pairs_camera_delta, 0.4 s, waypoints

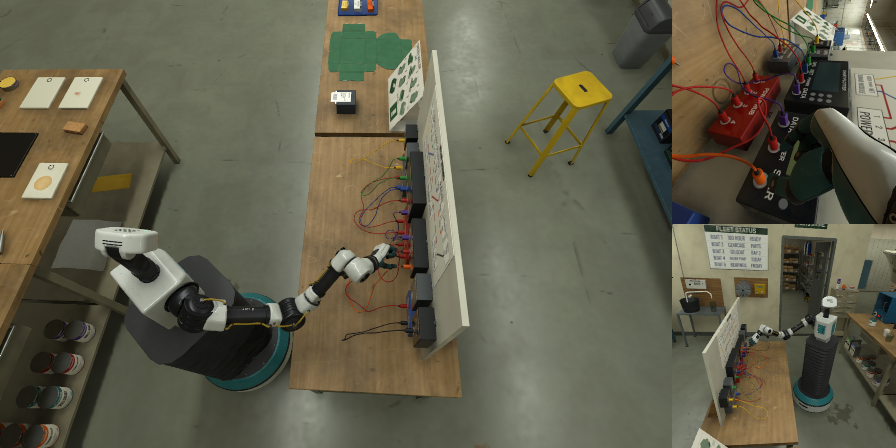R 227 141 1410, 78 33 52, 6 -88 47, 19, tips 15 23 124, 15 71 126, 6 43 74, -10 40 66, -21 39 60. Base. Camera 1562, -5 -47 -88

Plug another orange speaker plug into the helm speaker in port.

position x=-79 y=-26 z=+5 rotation rx=-0.5 ry=-0.4 rz=+0.3 grip=+1 thumb thumb_x=+0 thumb_y=+0 thumb_z=+0 index index_x=+0 index_y=+0 index_z=+0 middle middle_x=+0 middle_y=+0 middle_z=+0 ring ring_x=+0 ring_y=+0 ring_z=+0 little little_x=+0 little_y=+0 little_z=-1 | base forward=+0 left=+0 turn_left=+0.0
